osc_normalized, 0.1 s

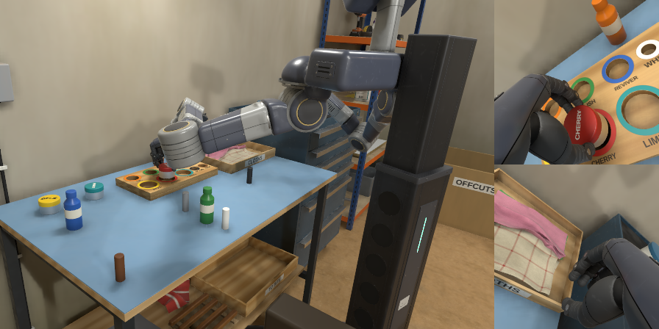R 594 -157 168, 14 -1 -99, 96 23 13, 24, tips 15 27 124, 21 66 125, 4 66 125, -12 67 122, -27 69 109. L 549 356 76, 0 0 -100, -92 -39 0, 47, tips 15 -16 124, 24 -78 125, 6 -78 126, -10 -43 56, -22 -42 51. Base. Camera -520 827 501, 75 -57 -33, -59 -81 7

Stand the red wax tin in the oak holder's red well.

[0.000, 0.000, 0.000, 0.000, 0.000, 0.000, 0.50, 0.000, 0.000, 0.000, 0.000, 0.000, 0.000, 0.000, 0.000, 0.000, 0.000, 0.000, 0.000, 0.000, 0.000, 0.000, -0.002, 0.001, -0.016, 0.000, 0.000, 0.000, 0.31, 0.000, 0.000, 0.000, 0.000, 0.000, 0.000, 0.000, 0.000, 0.000, 0.000, 0.000, 0.000, 0.000, 0.000, 0.000, 0.000, 0.000, 0.000]
